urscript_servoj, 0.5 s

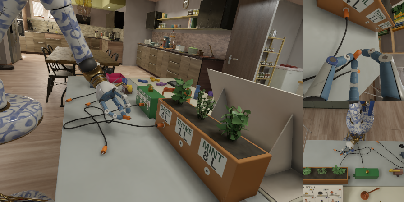R joints 12 31 27 128 74 -54 26, 548 -68 90, 56 -55 -62, -39 -83 40, 20, tips 0 -9 146, 27 16 146, -10 9 146. Torso joints 487. Base. Camera 487 -693 376, 24 91 -33, 97 -22 11
servoj([0.2068, 0.5375, 0.4656, 2.2381, 1.2940, -0.9415, 0.4522])
rq_move(219)
set_thumb([0.000, -0.009, 0.146])
set_index([0.027, 0.016, 0.146])
set_middle([-0.010, 0.009, 0.146])
set_torso([0.487])
set_base([0.000, 0.000, 0.0000])

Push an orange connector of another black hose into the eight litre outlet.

servoj([0.1965, 0.5055, 0.5332, 2.3322, 0.8294, -0.7648, 0.4870])
rq_move(247)
set_thumb([0.000, -0.003, 0.144])
set_middle([-0.004, 0.001, 0.142])
set_base([0.000, 0.000, -0.0002])
